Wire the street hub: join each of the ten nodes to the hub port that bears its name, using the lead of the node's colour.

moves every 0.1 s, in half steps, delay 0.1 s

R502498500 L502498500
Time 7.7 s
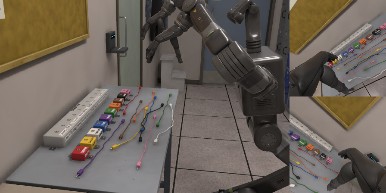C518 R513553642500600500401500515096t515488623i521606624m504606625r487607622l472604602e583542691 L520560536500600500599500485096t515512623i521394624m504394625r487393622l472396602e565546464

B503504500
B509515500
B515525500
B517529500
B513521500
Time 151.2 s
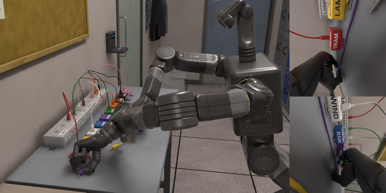C518 R476637565501569573402485515006t518531607i518560608m506543574r490541566l479539559e524571593 L449637460480567429596500472002t518466607i518443609m506455563r490458556l478458551e522570428

Rt500503500i500494500
Rt500499499i500499499
Rt502507496i502492495m500500498r500500499l500500499
Rt502515491i503486489m500500497r500500497l501500497
Rt503521488i504482487m500500497
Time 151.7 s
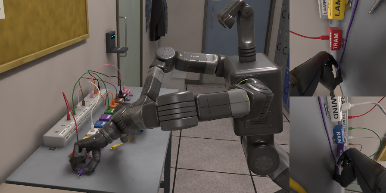C518 R476637565501569573402485515002t518533606i519556608m506543573r490541564l479539558e524571593 L449637460480567429596500472002t518466607i518443609m506455563r490458556l478458551e522570428

Rt502520488m500500497r500500497
Rt502521487i503480486m500500497r500500497l501500498
R502484502498502504500i504480486m500500497l500500498 L502484502504500500500
R502460504491506507500m500500497r500500497l500500498 L502458502510498499500
R499428506485512515500m501500497r499500497l500500498 L501426508520496500500
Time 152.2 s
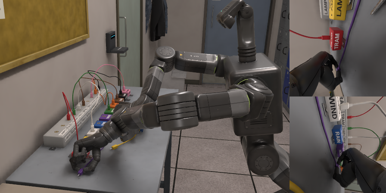C518 R476635565500570572403484516001t518534607i519556608m506543568r491540561l479539555e524571593 L449636460480568430596500472002t518466607i518443609m506455563r490458556l478458551e523569428

R495404510478516520500e511460535 L502402516528494501500
R491396515474518524500m500500497r500501498l500501498e515448536 L503396528534492499500
R486402521472518523500e521438536 L502402538536492499500e513462495
R480412524472518523500e521444532 L503414549536492499500
R475422526472518523500m500501499r499501499l500501499e519462534 L502424558534492499500t501480488i505522483r499499499
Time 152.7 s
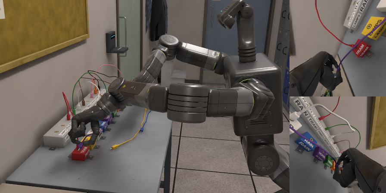C518 R473611568494584554411471536001t518534607i519556608m506543564r490541557l479540552e529556603 L449611468484586452598507480002t518466607i518443609m506455563r490458556l478458551e528560423

R471434529472520523500e513482531 L504436567534492497500
R469440531472518523500 L503444575536492499500
R467450535472518523500m500501499r500501499l500501499 L506452583536492499500
R464460537471518525500 L508462587536492499500
R462468539471518525500 L507470593536492499500
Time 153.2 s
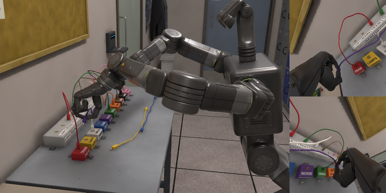C518 R465599574485592536424466556002t518534607i519556608m506545563r490542556l478542551e532553610 L450600486488596477599510489002t517466607i519443609m506455563r489457556l478458551e526557428

R462476539474518524500 L505480595536494499500e479496532
R460484540474518524500 L505488599536494499500e476498536
R460492540472520523500 L507494599536492499500e474502538
R458498540471518525500 L508502601536492499500
R460500540471518525500 L506508603536492499500
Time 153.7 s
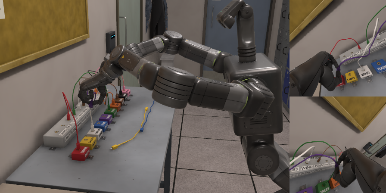C518 R454594583470594517442468575002t518534607i519556608m506545563r490542556l478542551e533555617 L452597511489599507599511498002t517466607i519443609m506455563r489457556l478458551e520556436

R460510540474518524500 L507514599536492499500
R460514540472518523500 L507518599536492499500e474524542
R462520537471518525500 L507524595536492501500e476526540
R465522535471518525500 L508528589534492501500e476532542
R467528533473520526500 L508532585536492499500e478542536
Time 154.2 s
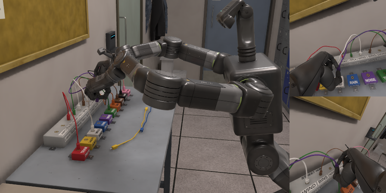C518 R442599593449586499463479591002t518534607i519556608m506545563r490542556l478542551e534564624 L453602540488591539599509510002t517466607i519443609m506455563r489457556l478458551e513563449

R469530531474518524500 L507534579536492499500e481548534
R471534527472518523500 L507540573536492499500e483554531
R475538526472518523500t503522486i505478485r500501500 L506542565536492499500e485558527
R478542522478514520500 L504546559530494501500e487556531
R478548520489508511500 L505552555
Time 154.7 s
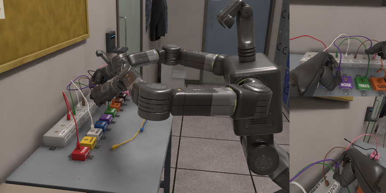C518 R434607599434574491480494598002t518534607i518556609m506545563r490543556l478542551e534572626 L454611557486577562598504518002t517466607i519443609m506455563r489457556l478458551e509573455

R483548514 L506552545506500501500
R491544507t503523485i505478484 L503546528
R498530502 L503532512
R500514500
hold
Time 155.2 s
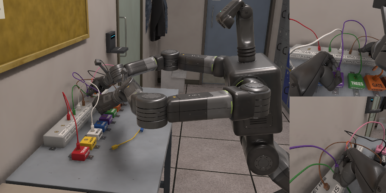C518 R430618602431572490482497598002t518534607i519556609m506545563r490543556l478542551e533579626 L455622566486574566598503518002t517466607i519443609m506455563r489457556l478458551e507583463

L502498498
hold
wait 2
R502496498
R502494496 L500498496t503480488i505522481
hold
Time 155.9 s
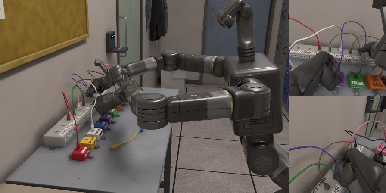C518 R430618602431572490482497598002t518534607i519556609m506545563r490543556l478542551e533579625 L455622566486574566598503518002t517466607i519443609m506455563r489457556l478458551e507583462

hold
hold
R502506500500500504500t503525483i505477482 L504502498498500500500t503479487i505523480
R502514502t503526482i505476481 L504508498t504478486i506524479
R504518502 L504514498
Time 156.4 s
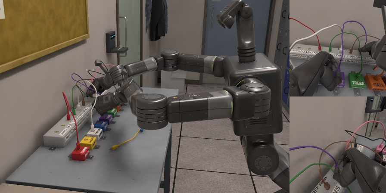C518 R430619602430571490482497598002t518534607i519556609m506545563r490543556l478542551e534580626 L455623565486575565598503518002t517466607i519444609m506455563r489457556l478458551e507584462

R502516500500500502500 L502518498
R502518498 L502518498e500506504
R500520500 L500518498
L502514500
R500508498
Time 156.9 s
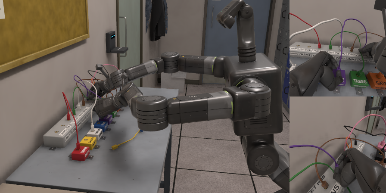C518 R430622602429570490482496598002t517534607i519556609m506545563r490543556l478542551e534582626 L455627565485574565598504518002t519466607i519444609m506455563r489457556l478458551e507585462

hold
hold
R500504498t503524484i504478483m500500501r500500501l500500501 L502502502t500488494i503514491
R500500498t502514491i502488491m500499505r500500503l501498504 L502500502t499500500i500501500
R500496498498500498500t501502498i500502497m500501507r500496506l501498506 L502496502t500501500i500499500
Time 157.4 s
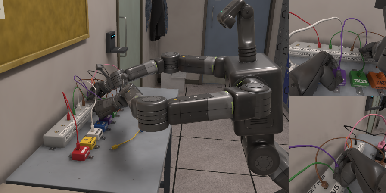C518 R430622602430570490482496598002t518534607i519556609m506545563r490543557l478542551e533582626 L455627565485574565598503518002t519466607i518444609m506455563r489457556l478458551e507586463

R498490498498500496500t500497500i499507499m500499509r500497508l501498506 L502490504500500498500t500502500i500498500
R496476498497500494500t500496501i498507499m500499507l500499504 L501478506500500496500t500503500i500498500
R496466498497500492500i498506500r500500504l500499503 L503470508503500494500t500503500i499498499
R500474498497500494500t500499500l500500502 L503474506t499503499i499494499m500501504r500501504l500502503
Rt500500499 Lt499501499i499495499m500501506l500501503
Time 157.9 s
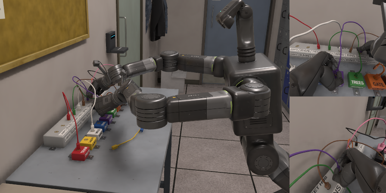C518 R429619602433574488482500598008t518530608i518564607m506543574r490540565l478539559e533580625 L455624567488574566598500518007t519470607i518441608m506455563r489457556l478458551e507584463

Ri500499500 Lt499499500i500497500m500500506r500502507l501502505
Lm500500506
Ri500498500 Lm500500505r500500504l500500503
Rt500505500i501495500 L502498498t500495500i501505500m500501505r500500504l501501504
R502498500 L502500498i500505500
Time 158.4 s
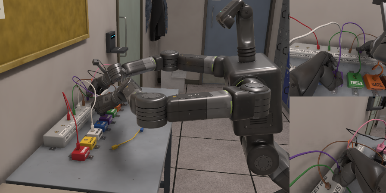C518 R429618602434574487482501598008t518530606i518564608m506543574r490540566l478539560e533579624 L455623567488574566598500518008t518470607i518436608m506456572r490459564l478460557e507583464

R502500500i501495500 L502502498i500505500
R502502500i500496500 L502502498i500503500
R502504500t500501500 L500504498t500499500
R500510500t500501500 L500510500t500498500
R498518500t500499499i500498499 L500516500t500501499i500502499
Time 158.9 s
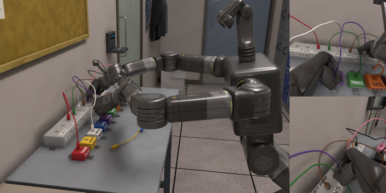C518 R429619602434574487482501598000t518536607i518557608m506543574r490540566l478539560e533579624 L454624567488574566598500518000t518464607i518442608m506457574r490459566l479461560e507584464

R498526498t500503497i501494497m500500498r500500498l501500498 L500524498t499497498i501506497m500500498r500500498l500499498
R498534500t500506497i502492496m500500497r500500497 L498530498t500494496i502509495m500500497r500500497l501500497e499510506
R498538500t499507497i501493497m500500497l501500497 L496534498t500492496i502508496m500500497l501500497
R498534500m500500497r500500497 L498530500t499493497i501508497m500500497r500500497l501500497
Rt499507498m500500497r500500497l501500498 L498526500i500507498m500500497r500500497
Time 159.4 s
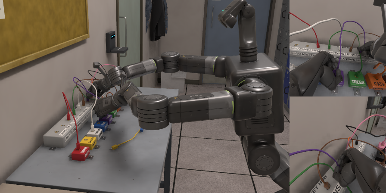C518 R429622602432573487482500598000t519536604i519555605m506543571r490540563l479539557e532581623 L454626567487574567598501518000t520463604i520446605m506457571r490460563l479461557e507585464

Rm500500497r500500497l500500498 Lt498494498m500500497l500500498
Li501506498m500500497r500500497l500500498
Rt499508498i501493498m500500497r500500497l500500498 Lm500500497l500500498
Lm500500497r500499497l500499498
R498520500m500500497r500501497l500501498 L500516500t499493498i501507498m500500497r500499497l500499498
R500506498 L502506500
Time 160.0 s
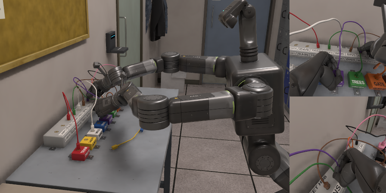C518 R429622602433573487482500598000t519536604i519555605m507544566r490540559l479540553e532582623 L454626567487573567598501518000t520464604i519446605m507457566r490459558l479460553e507585464

R500498498 L502496500m500499498r500499498l500499499
R500490498500500498500t499508497m500501498r499501499l500501499 L502490500
L502488500t499492497i501507497m500499499r500499499l500499499
R502492498t500509496i502492496m500501499r500501499l500501499 Lt500491496i501508496m500499499r500499499
Rr500502499
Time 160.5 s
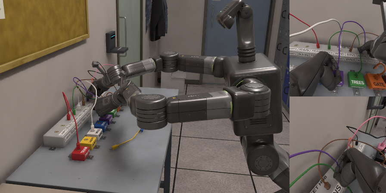C518 R429621602434574487482501598000t517536606i519554607m507545563r490541557l478541552e532580624 L454626567488574566598500518000t518463605i519447607m507456563r490458556l478459551e507584464

Ri501491496 Lt501491496
Rt501509496 Li502508496
Rt501507496i500494496m500500501r500500501 L502496498t501492496i501506496m500500501r500500501l500500501
R504502500t501500499i500503498m500498503r500499504l501499503 L502500498t500500499i499496499m500501505r500500503l501502502
Rt500490501i498514500m500498507r500498508l501497505 Lt500510501i496485500m500501506r500502508l501502505
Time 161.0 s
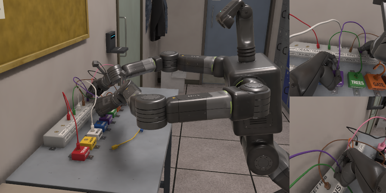C518 R429620602434574487482500598000t517537606i519554608m507545563r490543556l478542551e533580624 L454625567488574566598500518000t517463606i520448608m507455563r490457556l478459551e507584464

R506500501t500487501i498517500m500499510r500499506l500498504 L503500494t500514501i498482500m500502507r500502505l501502507
R510486499t500488502i498514501r500499503 L507492491m500502505r500501503l500501506
R518462500t500493501i499508500r500500502l500500502 L516480483m500500506r500500502
R524440500507496495500t500497500i499505500r500500502 L524470482492500501500
R524434498513490487500t500499499r500500502 L530472485482502502500r500500502l501500501e500460500
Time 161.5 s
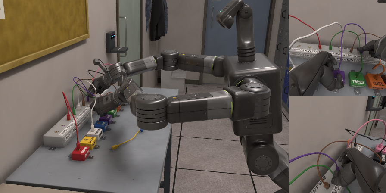C518 R431616602434574488482500598019t517523607i517571608m507543574r490541564l478539557e533579625 L456623564488574566598500518019t517477607i517429607m507457573r490459563l478461559e507583462

R520436496520484480500i500500501r500500502l501500502 L531478491472504501500r500500502
R518438498524480476500i500498500r500499501 L531482493468506501500
R518440498527480474500 L535484495468506501500
R520440498527480474500l500500501 L537484495468506503500
R526440500526480476500 L539484494466506503500
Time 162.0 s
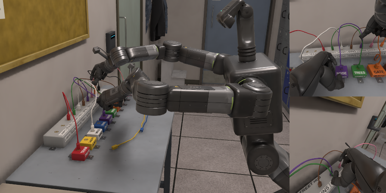C518 R437601602451587495466487593020t517522606i517571608m507543574r490540566l479539559e535567626 L464618562488588546599506514019t517477607i517429607m507456574r490459565l479461560e507573464

R530446503524480476500 L541486494466506503500e501460530
R535452507524480476500 L541488494468506503500e503458530
R539458512525480474500 L541490494468506503500
R547464517527480474500 L539490492466506501500
R552472521527480474500 L541492490466506501500
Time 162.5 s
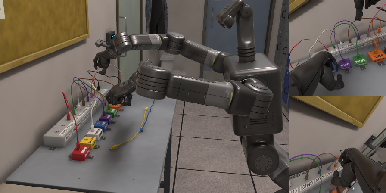C518 R446589604471595507447477581020t517523606i517571608m507543574r490540566l479539560e537557626 L473616559487597520599512506019t517477607i517429607m507456574r490459565l479461560e508563471

R560484526526480476500 L541494488468506503500
R565494532524480476500 L541498488468506503500
R571506537525480474500 L540500486468506503500
R578516542525480474500 L540502484466506501500e509476535
R584526546524480476500 L536504483468506503500e509478533
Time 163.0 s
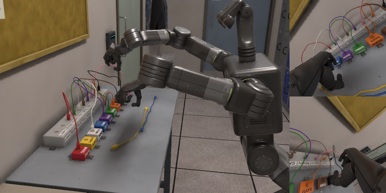C518 R462588613489596526428474564020t517523606i517571608m507543574r490540566l479539560e545552635 L483616554485599491599515497019t517477607i517429607m507456574r490459565l479461560e510556479

R588536549524480476500 L536506483468506503500e509482537
R589548553524482476500 L534510481468504503500e507490535
R585552552522484476500 L528510481470504501500e507492533
R584552550522484478500 L526508482472504501500
R586560548522484478500 L526514480474504502500
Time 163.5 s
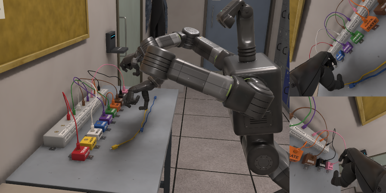C518 R485599627502590544414479546020t517523606i517571608m507543574r490540566l479539560e559554649 L491618549482592466598515488019t517477607i517429607m507456574r490459565l479461560e512552487

R582562550522484478500 L524516482474506502500
R580566550520484478500 L520518482474506502500
R578570548522482478500 L518520482472504503500e499522530
R576574545522482478500 L518522484470504503500e493542529
R564568540522482478500 L515524487470506501500e492548525
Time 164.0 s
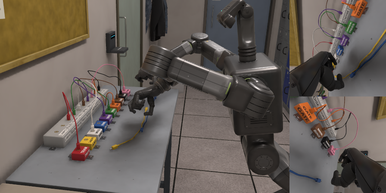C518 R505615640510578561405489529020t517523606i517571608m507543574r490540566l479539560e575562660 L496622544478581445597513481019t517477607i517429607m507456574r490459565l479461560e513553495

R549556531520484480500 L511522489474504502500e494546524
R534542519517488486500 L507520491480504502500e496540520
R523536510511492489500 L505522492486502501500e497534514
R512522505 L502514496
R506510501
